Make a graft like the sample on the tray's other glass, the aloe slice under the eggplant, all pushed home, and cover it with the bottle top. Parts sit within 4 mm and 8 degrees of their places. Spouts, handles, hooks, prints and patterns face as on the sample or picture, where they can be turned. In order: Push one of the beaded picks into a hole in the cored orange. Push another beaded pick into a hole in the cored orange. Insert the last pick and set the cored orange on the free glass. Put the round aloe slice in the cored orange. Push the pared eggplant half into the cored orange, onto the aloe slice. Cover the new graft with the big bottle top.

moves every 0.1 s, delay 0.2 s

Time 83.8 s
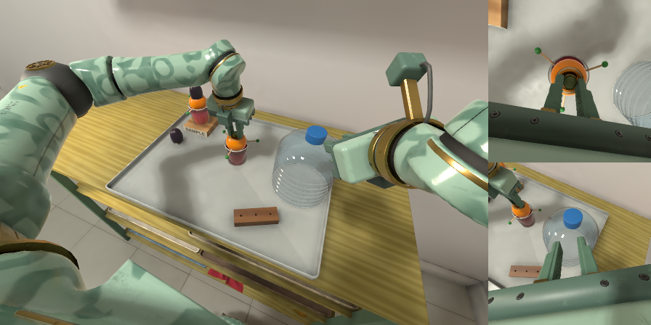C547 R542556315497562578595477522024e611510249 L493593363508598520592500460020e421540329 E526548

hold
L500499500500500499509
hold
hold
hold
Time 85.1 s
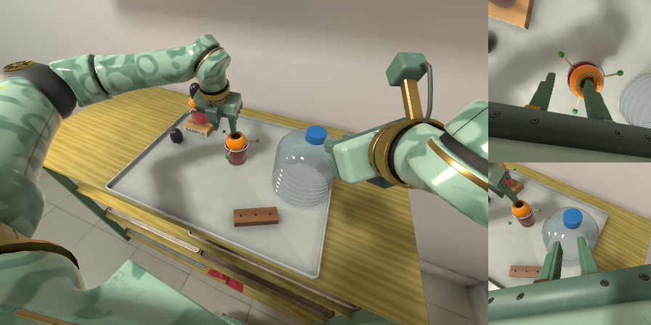C547 R542557315497562578595477522024e611510249 L480591368506597523597500476044e412540326 E526548

L452507516503483500505
L451508516503483500500
L453508515503483500500
L456510513503484501500
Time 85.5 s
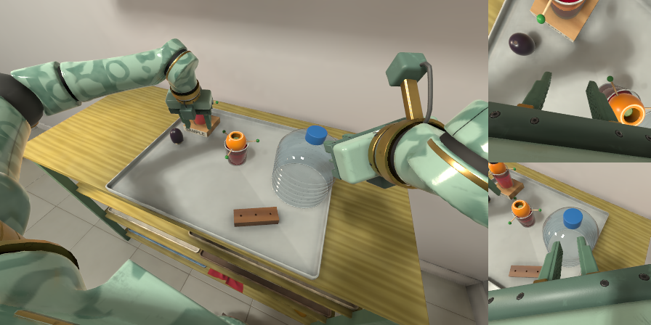C547 R542556315497562578595477522024e611510249 L456595376499596529600500505055e400541319 E526548

L462511512502486501500
L474510508502491500500
L486508505501495500503
L494503502
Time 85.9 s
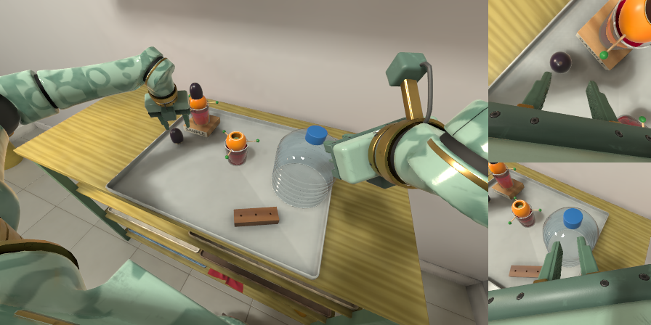C547 R542557315497562578595477522024e611510249 L442599381493595531597500522055e395542314 E526548

hold
hold
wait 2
L499505501
L498511503
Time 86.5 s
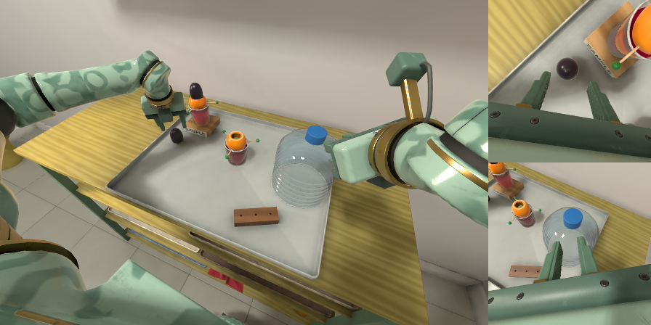C547 R542556315497562578595477522024e611510249 L441600381492595531597500523058e394542314 E526548

L498518504
L497523506
L496524506
L497521506501500500496
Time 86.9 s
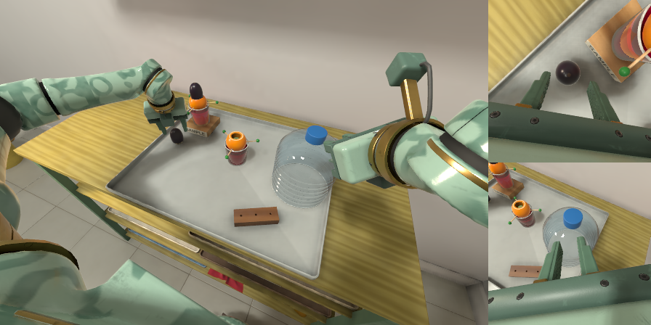C547 R542557315497562578595477522024e611510249 L440609384492595530597500524058e396545315 E526548

L498514504
L499508502
L499503501500500500496
hold
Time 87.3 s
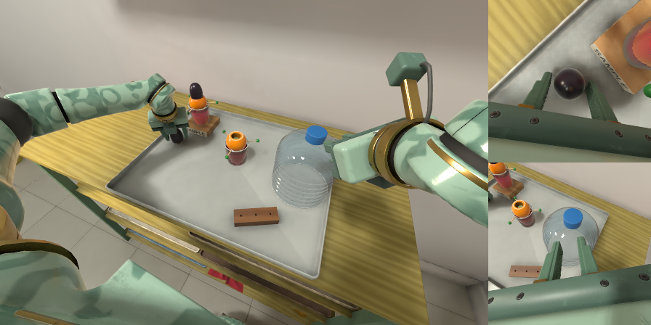C547 R542556315497562578595477522024e611510249 L439615385492595531597500524049e397547316 E526548

L500499499500500500496
hold
L500499500500500500496
hold
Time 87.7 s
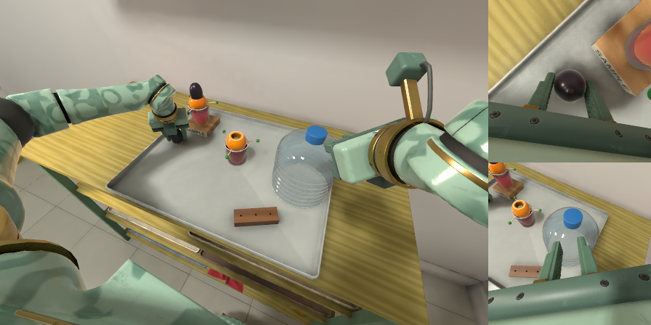C547 R542556315497562578595477522024e611510249 L439615385492595531597500524043e397547316 E526548

L500499499500500500496
hold
hold
L500500500500500500496
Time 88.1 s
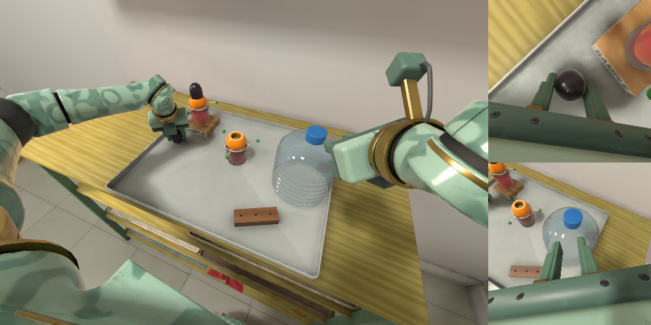C547 R542556315497562578595477522024e611510249 L439615385492595531597500524040e397547316 E526548

hold
hold
L500499499500500500506
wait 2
L502495499500501500500
L506489498500502500500
L515482494500505500500
L524476490500509500500
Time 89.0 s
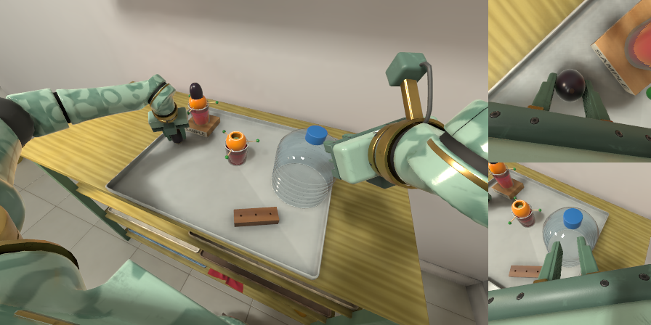C547 R542556315497562578595477522024e611510249 L440613385493595531598500522039e397547316 E526548

L533474486500512500500
L540474484500514500500
L543475483500515500500e512491510
L543476482500515500500e514490511
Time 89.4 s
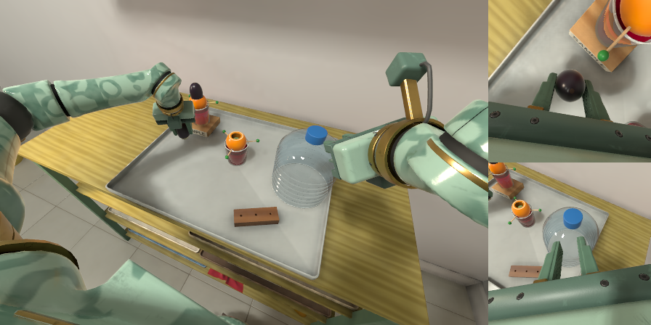C547 R542556315497562578595477522024e611510249 L454602380498595532600500505039e399544318 E526548

L543477482499515500500
L543477482499515500500
L544477482500515500500
L543479483500515500500
